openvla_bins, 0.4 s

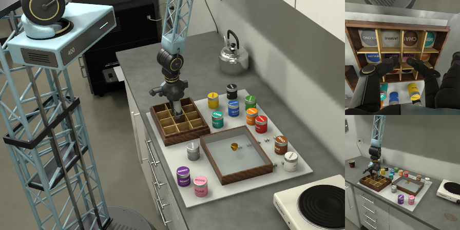R 12 -15 1986, 8 73 68, -28 -63 72, 20, tips 0 -23 176, 30 123 158, 0 21 178, -30 125 157. Base. Camera 1204, -10 -82 -57

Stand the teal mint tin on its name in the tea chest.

127 119 121 128 128 128 36 128 128 128 128 128 128 128 128 128 128 128 128 128 128 128
